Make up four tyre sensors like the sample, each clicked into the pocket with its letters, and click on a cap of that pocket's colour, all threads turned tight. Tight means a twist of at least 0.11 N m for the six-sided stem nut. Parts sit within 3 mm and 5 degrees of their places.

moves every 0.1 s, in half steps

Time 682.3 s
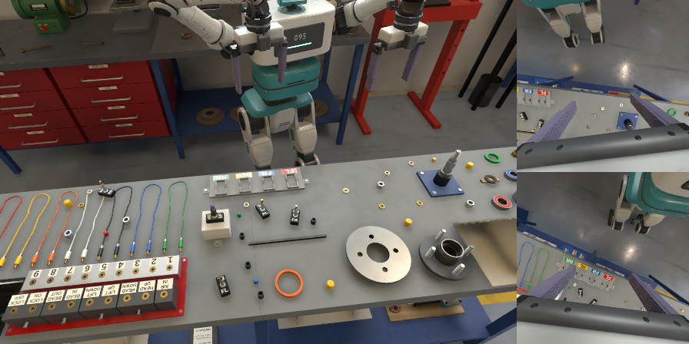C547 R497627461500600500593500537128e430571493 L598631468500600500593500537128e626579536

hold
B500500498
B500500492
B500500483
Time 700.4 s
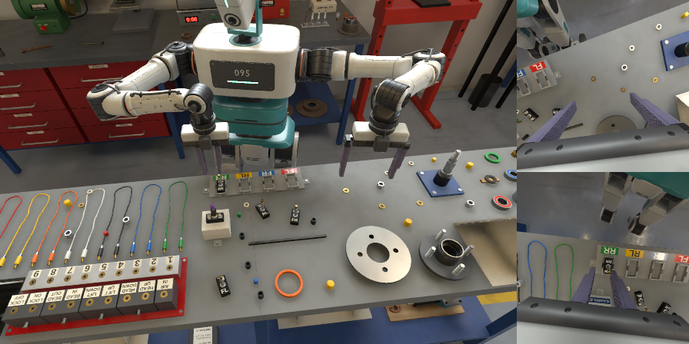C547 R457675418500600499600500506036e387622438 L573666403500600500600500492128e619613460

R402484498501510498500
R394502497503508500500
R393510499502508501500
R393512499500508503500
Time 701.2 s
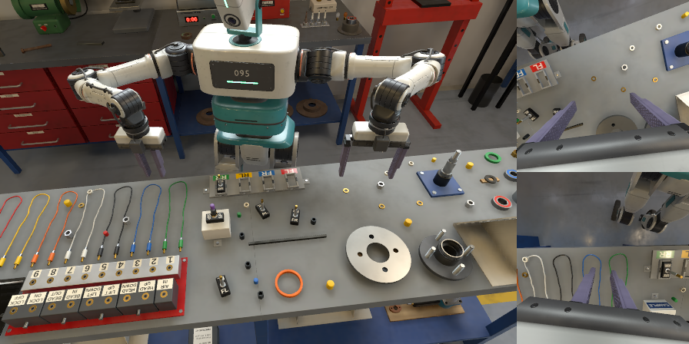C547 R413677418501600500600499494036e359625469 L573665403500600500600500492128e619613460

R394512497500510503500e467494566
R393512499500508500500
R394510497500508500500
R394510497499508502500
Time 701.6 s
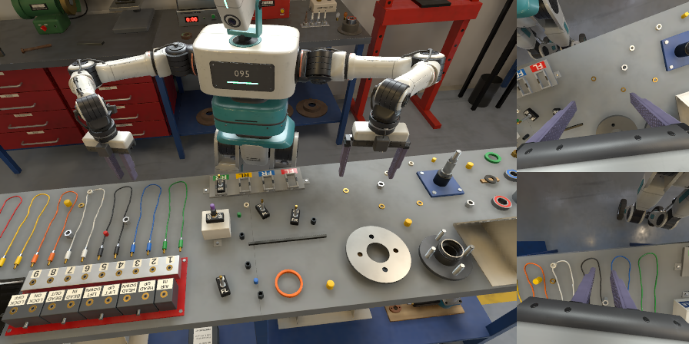C547 R386680418501600500599499486036e353625483 L573665403500600500600500492128e619613460

R394512497500508503500
R393512499500510503500
R393512499499510502500
R394516497499508502500
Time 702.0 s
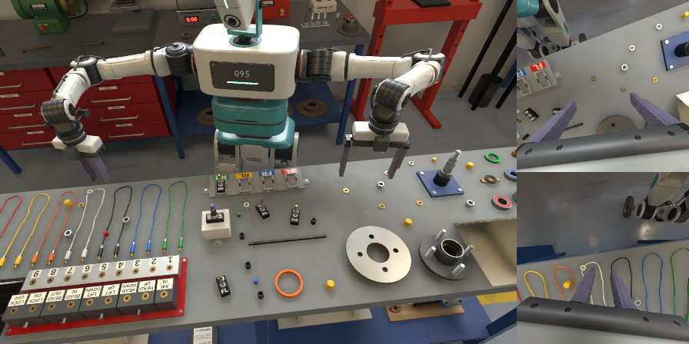C547 R366682417501600500598499480036e351626491 L573665403500600500600500492128e619613460

R410528497499508502500
R436542497
R464542500500504503500
R487526500
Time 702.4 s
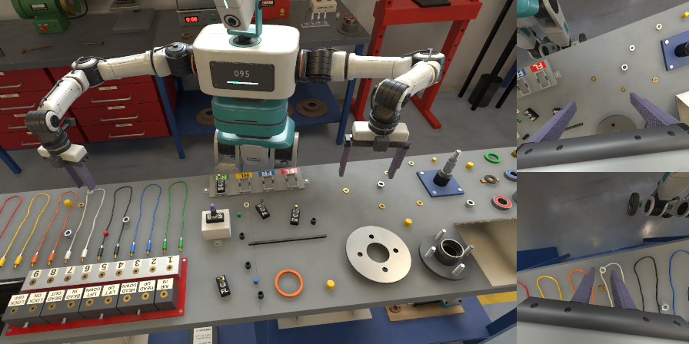C547 R351691417500600500597500476036e351627492 L573665403500600500600500492128e619613460

R498510499
hold
R500500500500500500500
hold
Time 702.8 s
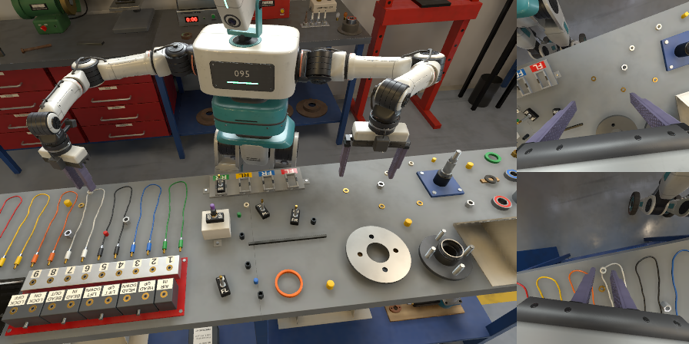C547 R350691417500600500597500476036e351627492 L573665403500600500600500492128e619613460

hold
R501516498
R501532498
R500532500
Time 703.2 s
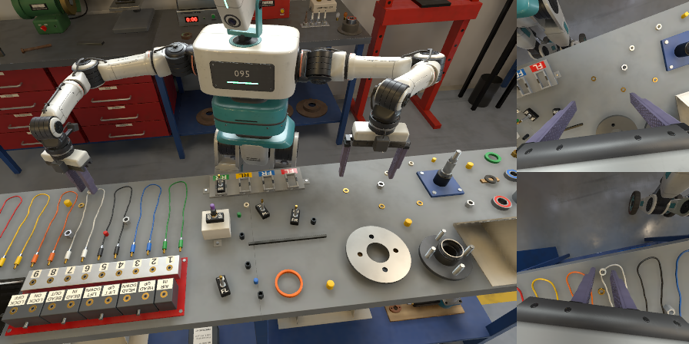C547 R351695417500600500597500476036e351628492 L573665403500600500600500492128e619613460

R500522500
R502512501
hold
hold
R500498500500500500464
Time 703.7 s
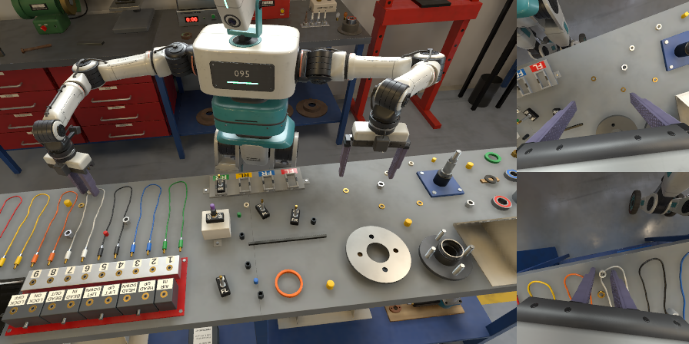C547 R351698417500600500597500476036e351629492 L573665403500600500600500492128e619613460

hold
R500500500
hold
hold
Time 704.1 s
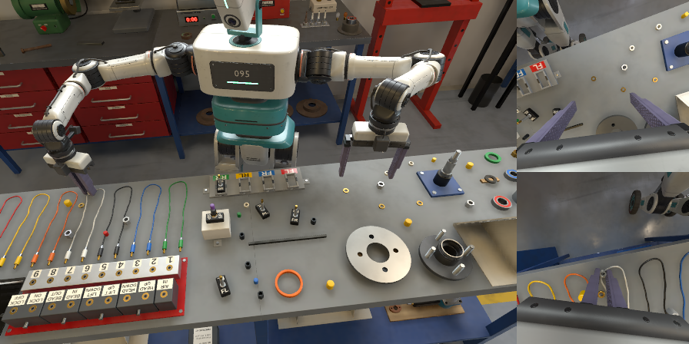C547 R351698417500600500597500476015e351629492 L573665403500600500600500492128e619613460

hold
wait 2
R503474500
R513450500
R543442501
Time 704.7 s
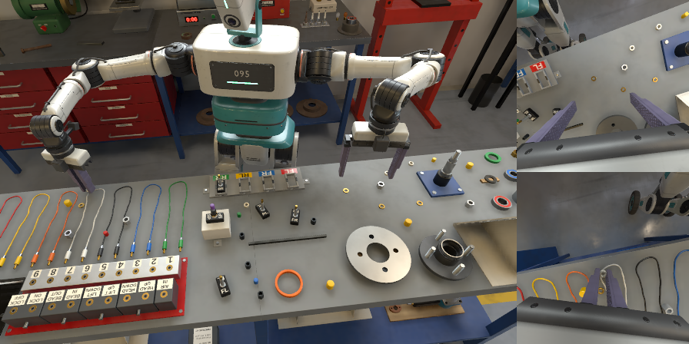C547 R351694417500600500597500476015e351628492 L573665403500600500600500492128e619613460

R574448501
R594464501
R604480502
R607488501e505494471
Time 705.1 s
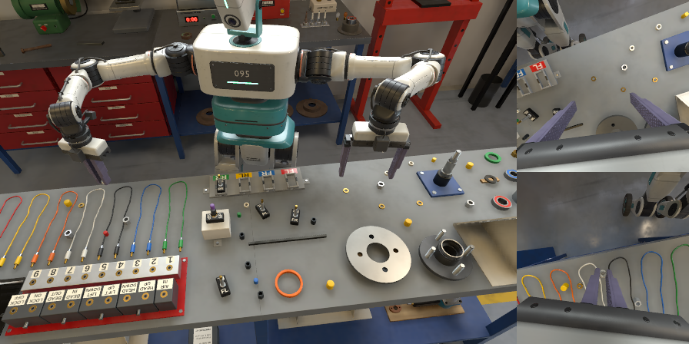C547 R371684417499600499597501476015e351627489 L573665403500600500600500492128e619613460

R607488501
R607488501
R608488503
R607488501
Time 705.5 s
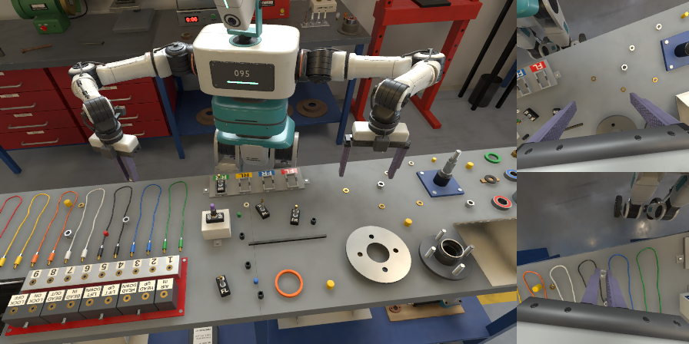C547 R395681417499600500597501476015e354627479 L573665403500600500600500492128e619613460

R606488503
R607488501
R607488501e541492427
R607488501e545490428
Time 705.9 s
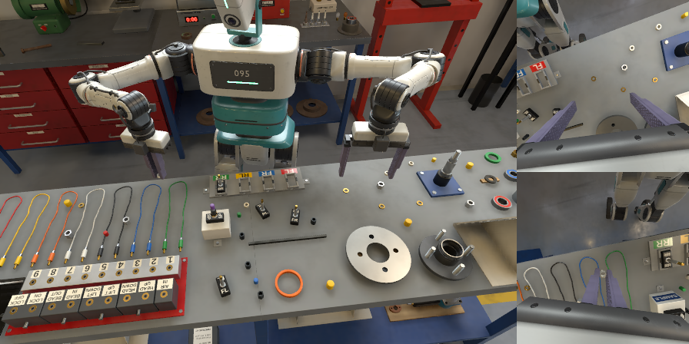C547 R418678418499600500597501476015e361626464 L573665403500600500600500492128e619613460

R606488503e553492427
R606488503e561490428
R607488501e567490430
R607488501e571472437
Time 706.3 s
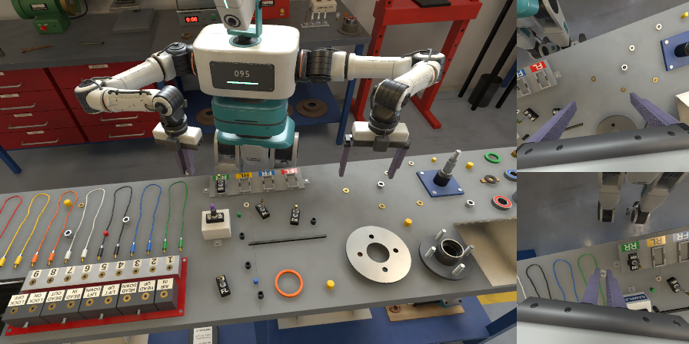C547 R442676418499600500597501476015e375624448 L573665403500600500600500492128e619613460

R604490502e570466446
R588500502
R568512501
R540514499
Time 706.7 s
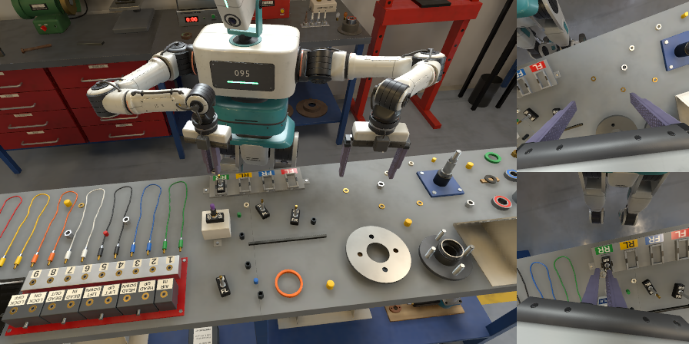C547 R461676418499600500597501476015e390620437 L573665403500600500600500492128e619613460

R513512500
hold
hold
hold
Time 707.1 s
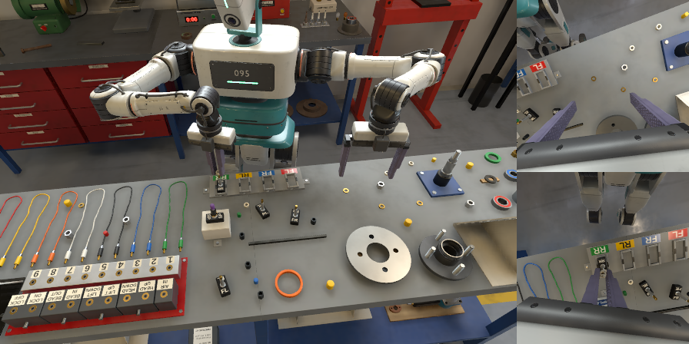C547 R463677418500600500597500476015e391621437 L573665403500600500600500492128e619613460

hold
R500504500
R500510500
R500516500
R500522500
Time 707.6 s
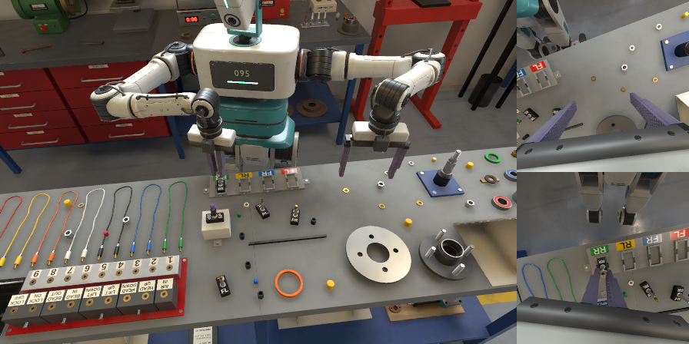C547 R463679418500600500597500476015e391622437 L573665403500600500600500492128e619613460

R500524500
R500526500
R500532500
R500538500
